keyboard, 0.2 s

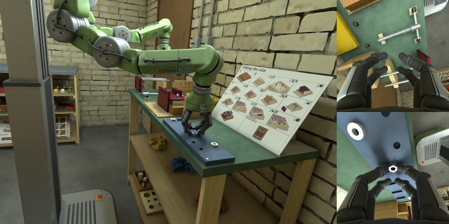R 116 265 683, -1 97 25, -100 0 -3, 14, tips 19 -14 147, 18 16 147, -18 11 147, -18 -12 147. L -30 113 1371, 0 100 0, -100 0 -1, 24, tips 18 20 146, 18 -20 147, -18 -20 147, -18 19 146. Base. Camera 1153, 2 29 96, 100 -8 0

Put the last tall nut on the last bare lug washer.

R> z2 thumb 0 -1 0 index 0 2 0 middle 0 -4 0 ring 0 3 0 L> x1
